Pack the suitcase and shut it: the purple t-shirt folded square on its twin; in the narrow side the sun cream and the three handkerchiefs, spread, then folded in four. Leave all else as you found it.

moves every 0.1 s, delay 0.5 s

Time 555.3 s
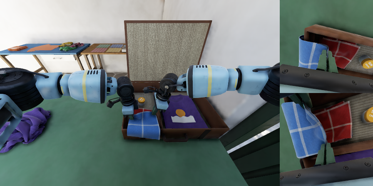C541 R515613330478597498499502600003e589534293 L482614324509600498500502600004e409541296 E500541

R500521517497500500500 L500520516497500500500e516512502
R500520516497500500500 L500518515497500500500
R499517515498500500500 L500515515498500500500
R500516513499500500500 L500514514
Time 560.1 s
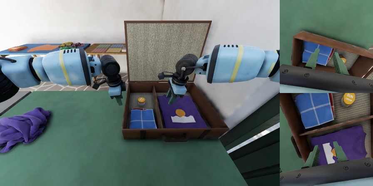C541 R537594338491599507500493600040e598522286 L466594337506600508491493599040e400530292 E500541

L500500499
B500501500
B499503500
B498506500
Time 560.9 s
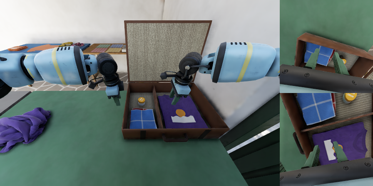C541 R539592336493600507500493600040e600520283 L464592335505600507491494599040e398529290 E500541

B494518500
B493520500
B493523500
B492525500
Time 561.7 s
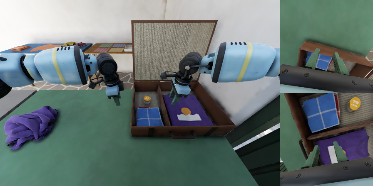C541 R539592336493600507500493600040e601520284 L464592335505600507491494599040e399529291 E500541

B489534500
B489535500
B489536500
B488537500
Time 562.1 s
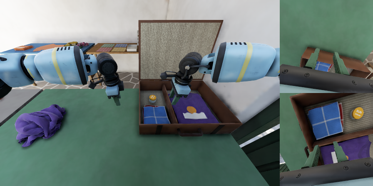C541 R539592336493600507500493600040e602520284 L464592335505600507491494599040e400529291 E500541

B488537500
B488538500
B487539500
B487540500
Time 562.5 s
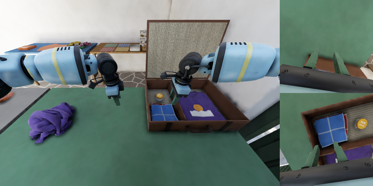C541 R539592336493600507500493600040e602520284 L464592335505600507491494599040e400529291 E500541

B487540500
B488540500
B487540500
B487539500
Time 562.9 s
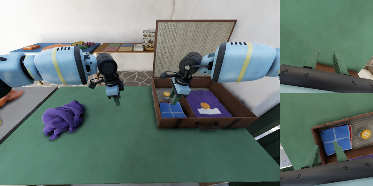C541 R539592336493600507500493600040e602520284 L464592335505600507491494599040e400529291 E500541

B488538500
B488539500
B488538500
B488537500
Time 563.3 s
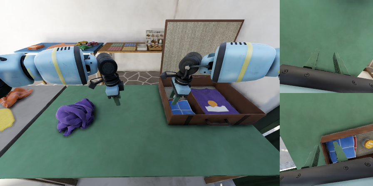C541 R539592336493600507500493600040e600520283 L464592335505600507491494599040e398529290 E500541

B489535500
B489534500
B489533500
B490532500
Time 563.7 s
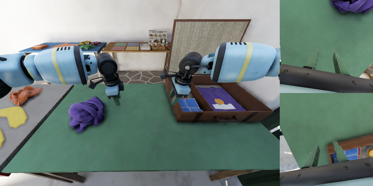C541 R539592336493600507500493600040e602520284 L464592335505600507491494599040e400529291 E500541

B490530500
B491528500
B492527500
B492525500
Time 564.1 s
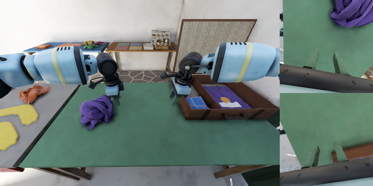C541 R539592336493600507500493600040e600520283 L464592335505600507491494599040e398529290 E500541

B493522500
B494520500
B494518500
B495515500
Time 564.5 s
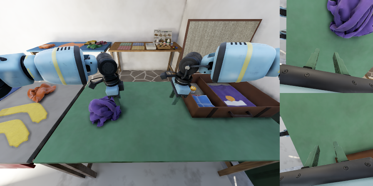C541 R539592336493600507500493600040e602520284 L464592335505600507491494599040e399529291 E500541

B496513500
B497511500
B497508500
B498505500
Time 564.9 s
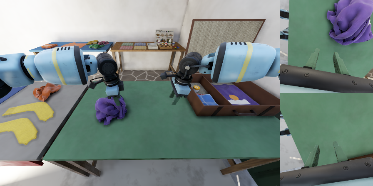C541 R539592336493600507500493600040e601520284 L464592335505600507491494599040e399529291 E500541

B499503500
hold
hold
R501500498 L496503499499493500500
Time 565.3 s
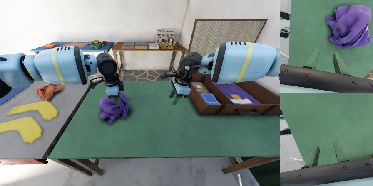C541 R539592336493600507500493600040e601520283 L464592335505600507491494599040e399529290 E500541

R502500495499500499500 L492506498499485500500
R502500493 L488508497499483500500
R502500492499500499500 L485510497498483501500
R504500491499500499500 L483512496498483501500
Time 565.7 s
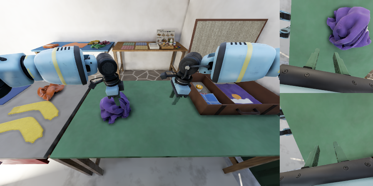C541 R539592336493600507500493600040e600520283 L464592335505600507491494599040e398529290 E500541

R504500490498500498500 L483512496499483500503
R504500490 L481513495499483500500e488502494
R504499489499500499500 L480514495498483500500e488500493
R505500489499500499500 L480514495498483500500e489503494
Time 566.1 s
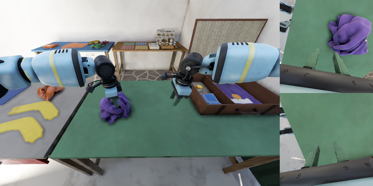C541 R540592334494600506500494600040e601520283 L460595334504600506470495595040e396529289 E500541

R505500489499500499500 L481513495498483501500e487506493
R504501489498500499500 L481514496498483501500e490507495
R504500490 L482512497499482500500
R504500491499500498500 L484511496499483500500
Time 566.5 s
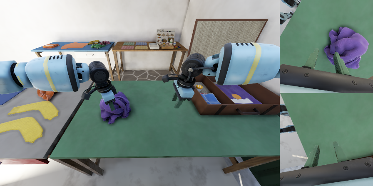C541 R542592330496600504500496600040e602519281 L454600333502600505450497586043e391531287 E500541

R503499492499500498500 L486510496498483500500
R502500494499499499500 L489508497498483501500
R502500495499499499500 L491506498499484501500
R501500497499500499500 L495503499499490500500
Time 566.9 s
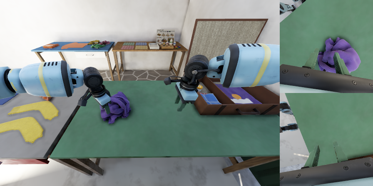C541 R544592325497600502500498600040e605518279 L444606330501600502426499568043e386533284 E500541

hold
hold
hold
L505512504500494500506
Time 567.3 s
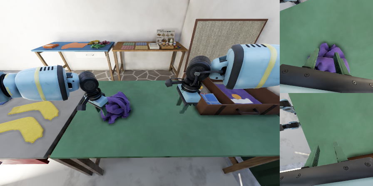C541 R545592321499600501499499600040e606518278 L439610329500600500411500546043e382535282 E500541

L509524507500487500510e512508510
L511533509500485500500e516512513
L511535510500485500505
L510535507500485500500
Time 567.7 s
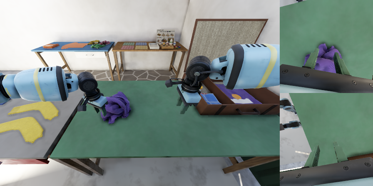C541 R545592321500600500499500600040e606518278 L438611329500600500409500541043e381536282 E500541

L507532505501486500500
L504528503500491500500
L502525502
L501522501e507509503
